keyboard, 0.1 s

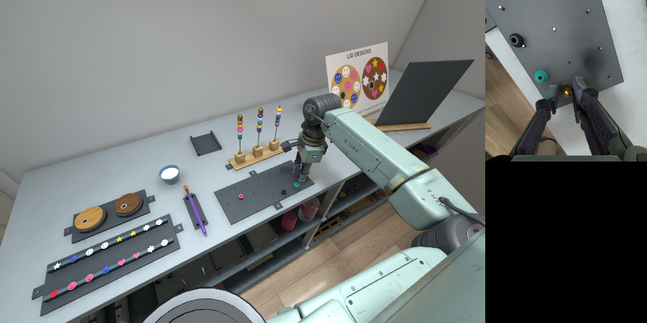R 198 503 443, 0 100 0, -5 0 100, 21. Base. Head -28 45. Camera 524, 0 71 71, 100 0 0

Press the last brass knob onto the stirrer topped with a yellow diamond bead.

> x11
